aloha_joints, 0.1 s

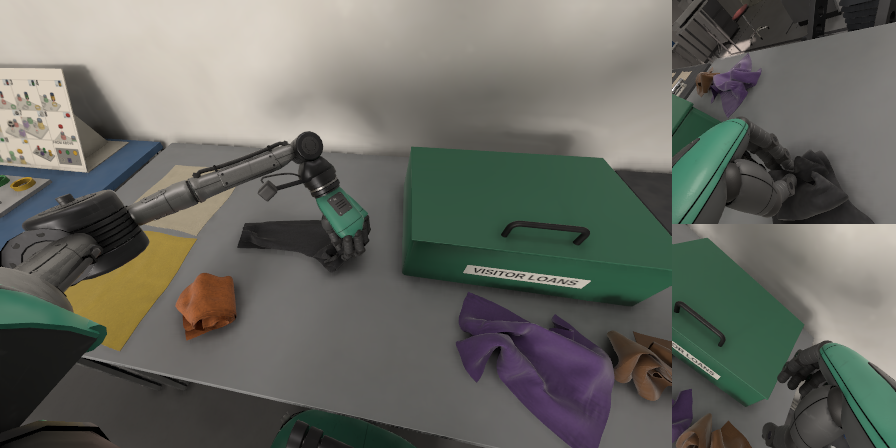R joints 80 99 -49 120 97 -71 12, 427 -374 283, 0 0 -100, 98 21 0, 47, tips 15 16 124, 21 78 125, 4 78 125, -13 78 122, -27 80 109. L joints 64 46 -63 92 104 -84 -80, 448 139 34, 0 -1 -100, 47 88 -1, 2, tips 16 -42 122, 21 -59 125, 5 -59 124, -13 -56 122, -27 -57 109. Torso joints 229. Base. Head 19 40. Camera 141 28 479, 62 25 -74, 32 -95 -5
[1.115, 0.810, -1.104, 1.606, 1.812, -1.463, -1.399, 0.02, 0.016, -0.042, 0.122, 0.021, -0.059, 0.125, 0.005, -0.059, 0.124, -0.013, -0.056, 0.122, -0.027, -0.057, 0.109, 1.391, 1.732, -0.863, 2.100, 1.687, -1.247, 0.211, 0.49, 0.015, 0.016, 0.124, 0.021, 0.078, 0.125, 0.004, 0.078, 0.125, -0.013, 0.078, 0.122, -0.027, 0.080, 0.109, 0.229, 0.000, 0.000, 0.000, 0.331, 0.700]

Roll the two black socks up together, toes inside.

[1.088, 0.805, -1.056, 1.513, 1.930, -1.504, -1.495, 0.00, 0.017, -0.053, 0.117, 0.020, -0.050, 0.122, 0.005, -0.056, 0.123, -0.013, -0.056, 0.121, -0.027, -0.057, 0.109, 1.391, 1.731, -0.863, 2.100, 1.687, -1.248, 0.211, 0.49, 0.015, 0.016, 0.124, 0.021, 0.078, 0.125, 0.004, 0.078, 0.125, -0.013, 0.078, 0.122, -0.027, 0.080, 0.109, 0.229, 0.000, 0.000, 0.000, 0.330, 0.700]
